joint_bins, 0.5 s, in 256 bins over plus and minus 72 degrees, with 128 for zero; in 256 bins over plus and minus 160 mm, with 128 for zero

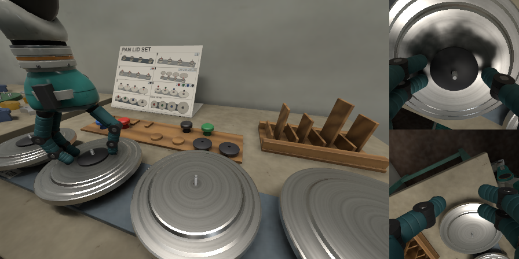R joints 144 119 -114 121 108 -102 -130, 305 -429 281, 0 0 -100, -94 35 0, 33, tips 0 -17 145, 12 33 146, -12 33 146. L joints 69 88 -69 133 -98 74 4, 334 294 65, 1 0 -100, 51 -86 1, 57, tips 0 38 146, 12 -36 147, -12 -36 147. Torso joints 466. Base. Head 19 29. Camera 193 30 233, 83 29 -49, 33 -94 0

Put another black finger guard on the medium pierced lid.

128 128 128 128 128 128 128 67 128 128 128 128 128 128 128 128 128 130 129 130 129 131 130 128 118 128 128 128 128 128 128 128 129 128 128 128 128 128 128 128
